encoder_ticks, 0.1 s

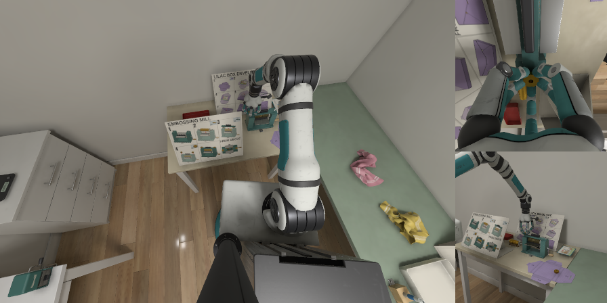R joints -8 51 82 0 46 -130, 679 82 151, 0 -1 -100, -74 67 -1, 21, tips 0 -19 145, 17 -6 145, 10 15 145, -10 16 146, -17 -5 145. Torso joints 816. Base. Camera 6 191 921, 44 3 -90, 6 -100 0
1962,2632,2981,2044,2576,567,21,0,-19,145,17,-6,145,10,15,145,-10,16,146,-17,-5,145,816,0,0,2048

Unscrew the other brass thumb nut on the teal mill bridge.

1963,2631,2979,2045,2578,270,6,0,-5,138,-2,0,134,0,-1,134,1,-2,133,1,0,134,816,0,0,2048
